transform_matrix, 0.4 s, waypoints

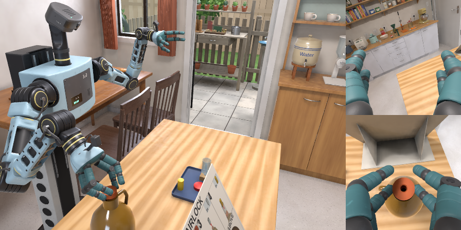R 500 -470 1046, 74 -18 -64, -24 -97 0, 28, tips 19 -22 131, 19 22 131, -19 24 131, -19 -23 131. L 446 377 1278, 92 -37 -7, -38 -87 -32, 112, tips 19 66 131, 19 -66 131, -19 -66 131, -19 66 131. Base. Camera 780 -949 1517, -22 87 -43, 97 26 3
right matrix: 0.625 -0.244 0.742 0.500 -0.159 -0.970 -0.185 -0.470 0.765 -0.002 -0.645 1.046; gripper: 0.028; thumb: 0.019 -0.022 0.131; index: 0.019 0.022 0.131; middle: -0.019 0.024 0.131; ring: -0.019 -0.023 0.131
left matrix: -0.057 -0.376 0.925 0.446 -0.319 -0.871 -0.374 0.377 0.946 -0.316 -0.070 1.278; gripper: 0.112; thumb: 0.019 0.066 0.131; index: 0.019 -0.066 0.131; middle: -0.019 -0.066 0.131; ring: -0.019 0.066 0.131
base: 0.000 0.000 0.000

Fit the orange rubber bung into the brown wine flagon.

right matrix: 0.632 -0.235 0.738 0.502 -0.152 -0.972 -0.179 -0.469 0.760 0.001 -0.650 1.046; gripper: 0.031; thumb: 0.019 -0.025 0.131; index: 0.019 0.024 0.131; middle: -0.019 -0.001 0.121; ring: -0.019 0.000 0.122
left matrix: -0.057 -0.376 0.925 0.446 -0.320 -0.871 -0.373 0.376 0.946 -0.317 -0.070 1.278
